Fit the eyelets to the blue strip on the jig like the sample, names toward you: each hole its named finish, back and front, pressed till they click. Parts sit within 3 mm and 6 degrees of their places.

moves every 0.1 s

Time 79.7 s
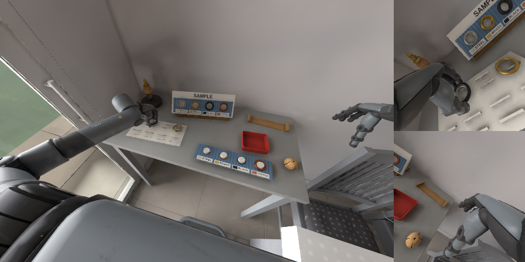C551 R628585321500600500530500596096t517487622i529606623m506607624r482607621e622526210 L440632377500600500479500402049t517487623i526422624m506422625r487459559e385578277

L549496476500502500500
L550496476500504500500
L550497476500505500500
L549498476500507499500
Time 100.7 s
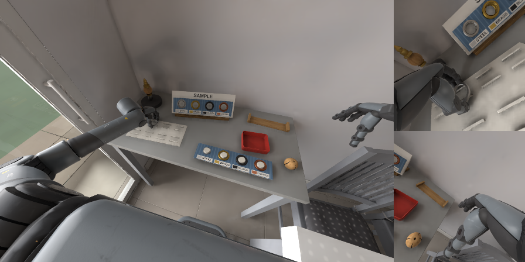C551 R628585321500600500530500596096t517487622i529606623m506607624r482607621e622525210 L436641383500600500479500402049t517486624i527421624m506421625r487460563e389583280

L502487499i500504500r500500497
L511482492r500500497
L523480484e496493498
L535483478
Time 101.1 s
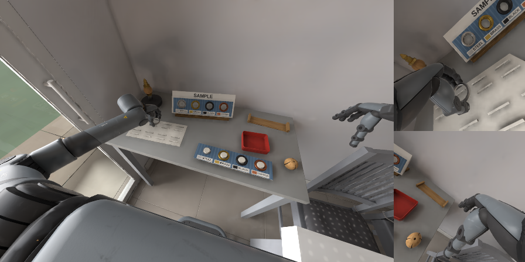C551 R628585321500600500530500596096t517487622i529606623m506607624r482607621e622526210 L443634379500600500479500402049t517486623i526421625m506421625r487460560e387581280

L542488473500501500500t500494500r500499499
L546493471500504500500
L546495471500507500500
L545497471500510500500
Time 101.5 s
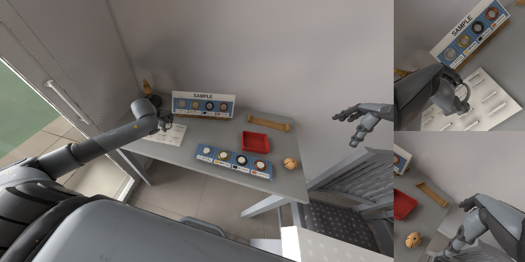C551 R628585321500600500530500596096t517487622i529606623m506607624r482607621e622526210 L463631366500600501472500404049t517486624i526421625m506421625r487459559e389584280

L545499471499513500500
L546500471499514500500
L546500471500514500500
L547501470500513499500
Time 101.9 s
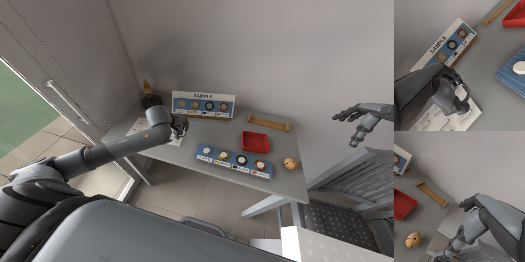C551 R628585321500600500530500596096t517487622i529606623m506607624r482607621e622526210 L483631353499600500453500412049t517486624i526421625m506421625r487459559e394589283

L546502470500512499500e516512511
L545503471500509499500
L544504471499505500500
L542505473
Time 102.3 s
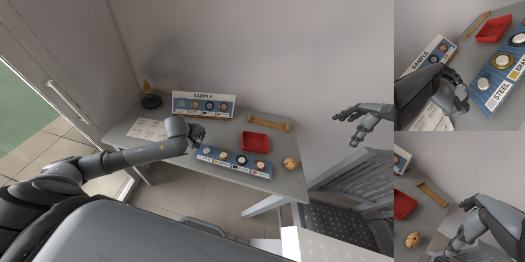C551 R628585321500600500530500596096t517487622i529606623m506607624r482607621e622525210 L502632341500600500443500418049t517486624i526421625m506421625r487459559e403596287

L538505476
L527504482
L516503489
L506502495
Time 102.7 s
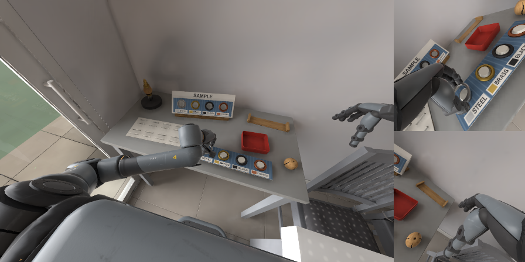C551 R628585321500600500530500596096t517487622i529606623m506607624r482607621e622525210 L512634334500600500444499417049t517486624i526421625m506421625r487459559e412603289

L502500499
hold
hold
L499503500
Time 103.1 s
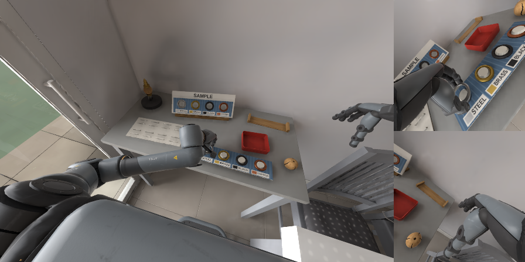C551 R628585321500600500530500596096t517487622i529606623m506607624r482607621e622525210 L513634334500600499444499417049t517486624i526421625m506421625r487459559e413603289

L499507500t501495500i500502500m500502500
L499508501t500498500i500501500m500501500
L499507501t500501500i500499500m500499500
L500505500t500501500i500499500m500499500
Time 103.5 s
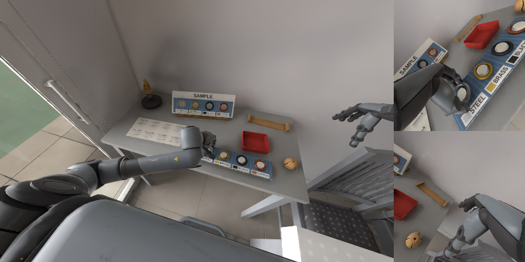C551 R628585321500600500530500596096t517487622i529606623m506607624r482607621e622525210 L512637334500600499444499417051t517488624i527420625m506420625r487459559e413603288

Lt500502500i500498500m500498500
Lt500503500i500497500m500497500
hold
Lt500501500i500498500m500498500r500501503
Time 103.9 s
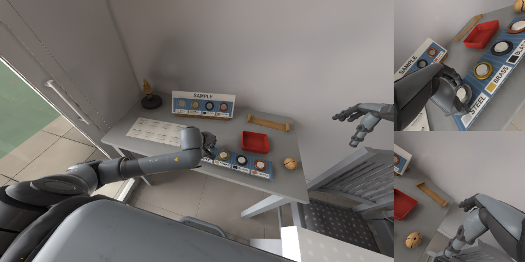C551 R628585321500600500530500596096t517487622i529606623m506607624r482607621e622525210 L513637334500600499444499417057t517490624i527417625m506417625r487459559e413604288

Lr500501505
Lt500497500i500502500m500503500r500501507
L500494500t500491500i499508500m500509500r500500505
L500488500t500488500i499511500m500511500
